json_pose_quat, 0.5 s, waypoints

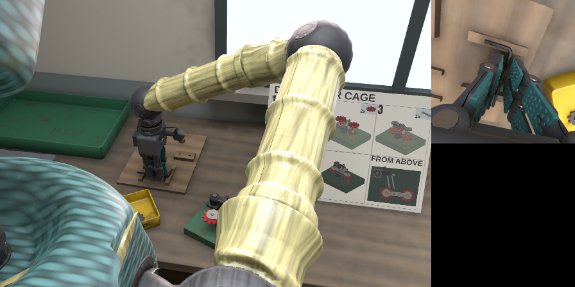R 741 63 38, 0 0 -100, -100 8 0, 13. Camera -182 -251 897, 77 12 -62, 15 -99 -1
{"arm": {"position": [0.741, 0.063, 0.038], "rotation": [0.001, 0.678, -0.735, 0.001], "gripper": 0.013}}

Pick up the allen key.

{"arm": {"position": [0.738, 0.063, 0.037], "rotation": [-0.073, 0.674, -0.730, 0.079]}}
